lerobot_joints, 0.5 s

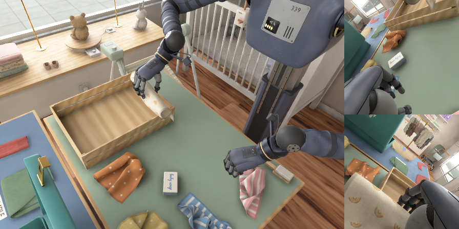R joints 23 58 -46 128 14 -70 65, 484 -248 993, 18 -1 -98, 98 -6 18, 42, tips 17 6 124, 21 64 126, 3 63 126, -13 61 122, -27 58 109. L joints 17 50 -46 118 42 -53 8, 424 159 907, 0 0 -100, -73 69 0, 13, tips 15 -27 124, 15 -67 125, 6 -43 74, -10 -40 66, -21 -39 59. Torso joints 823. Base. Camera 872 329 1604, -46 -51 -72, -76 65 3
{"right_j1.pos": 22.6, "right_j2.pos": 58.4, "right_j3.pos": -45.8, "right_j4.pos": 127.6, "right_j5.pos": 13.9, "right_j6.pos": -70.1, "right_j7.pos": 64.7, "right_grip.pos": 44, "right_thumb_x.pos": 16.8, "right_thumb_y.pos": 6.0, "right_thumb_z.pos": 124.2, "right_index_x.pos": 21.2, "right_index_y.pos": 64.3, "right_index_z.pos": 125.9, "right_middle_x.pos": 3.4, "right_middle_y.pos": 62.5, "right_middle_z.pos": 125.8, "right_ring_x.pos": -12.7, "right_ring_y.pos": 60.9, "right_ring_z.pos": 122.4, "right_little_x.pos": -27.2, "right_little_y.pos": 57.6, "right_little_z.pos": 109.3, "left_j1.pos": 17.0, "left_j2.pos": 50.4, "left_j3.pos": -45.7, "left_j4.pos": 118.1, "left_j5.pos": 41.5, "left_j6.pos": -53.4, "left_j7.pos": 8.2, "left_grip.pos": 13, "left_thumb_x.pos": 14.7, "left_thumb_y.pos": -27.3, "left_thumb_z.pos": 124.4, "left_index_x.pos": 15.3, "left_index_y.pos": -66.7, "left_index_z.pos": 125.1, "left_middle_x.pos": 6.4, "left_middle_y.pos": -43.2, "left_middle_z.pos": 73.9, "left_ring_x.pos": -9.9, "left_ring_y.pos": -40.1, "left_ring_z.pos": 66.1, "left_little_x.pos": -21.1, "left_little_y.pos": -39.5, "left_little_z.pos": 59.2, "t1.pos": 823.4, "forward.pos": 0.0, "left.pos": 0.0, "turn_left.pos": 0.0}

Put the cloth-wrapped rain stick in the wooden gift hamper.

{"right_j1.pos": 20.0, "right_j2.pos": 70.1, "right_j3.pos": -43.3, "right_j4.pos": 121.7, "right_j5.pos": 20.8, "right_j6.pos": -54.0, "right_j7.pos": 63.4, "right_grip.pos": 28, "right_thumb_x.pos": 16.3, "right_thumb_y.pos": 31.4, "right_thumb_z.pos": 121.4, "right_index_x.pos": 20.7, "right_index_y.pos": 51.4, "right_index_z.pos": 122.1, "right_middle_x.pos": 3.8, "right_middle_y.pos": 55.9, "right_middle_z.pos": 123.2, "right_ring_x.pos": -12.6, "right_ring_y.pos": 55.6, "right_ring_z.pos": 120.6, "right_little_x.pos": -27.2, "right_little_y.pos": 57.6, "right_little_z.pos": 109.3, "left_j1.pos": 17.0, "left_j2.pos": 50.4, "left_j3.pos": -45.8, "left_j4.pos": 118.1, "left_j5.pos": 41.5, "left_j6.pos": -53.4, "left_j7.pos": 8.3, "left_grip.pos": 13, "left_thumb_x.pos": 15.0, "left_thumb_y.pos": -26.8, "left_thumb_z.pos": 124.4, "left_index_x.pos": 15.4, "left_index_y.pos": -66.1, "left_index_z.pos": 125.3, "left_middle_x.pos": 6.3, "left_middle_y.pos": -43.4, "left_middle_z.pos": 74.2, "left_ring_x.pos": -10.0, "left_ring_y.pos": -40.0, "left_ring_z.pos": 66.1, "left_little_x.pos": -21.5, "left_little_y.pos": -39.5, "left_little_z.pos": 58.7, "t1.pos": 823.5, "forward.pos": -0.1, "left.pos": 0.0, "turn_left.pos": 0.0}
